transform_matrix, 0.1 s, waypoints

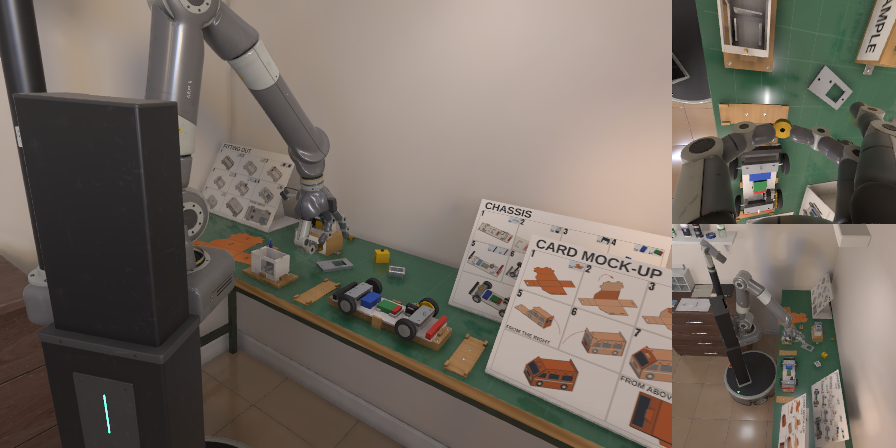R 371 -239 118, 19 -10 -98, 91 -36 21, 17, tips 0 -23 159, 30 94 176, 0 17 160, -30 94 176. Base. Camera -641 -450 539, 93 15 -33, 19 -98 7
matrix: 0.371 0.910 0.185 0.371 0.928 -0.359 -0.099 -0.239 -0.023 0.209 -0.978 0.118; gripper: 0.017; thumb: 0.000 -0.023 0.159; index: 0.030 0.094 0.176; middle: 0.000 0.017 0.160; ring: -0.030 0.094 0.176
base: 0.000 0.000 0.000

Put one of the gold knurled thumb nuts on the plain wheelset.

matrix: -0.073 0.992 0.099 0.328 0.994 0.080 -0.070 -0.301 -0.078 0.093 -0.993 0.118; gripper: 0.002; thumb: 0.000 -0.015 0.155; index: 0.030 0.095 0.176; middle: 0.000 0.006 0.154
base: 0.000 0.000 -0.001
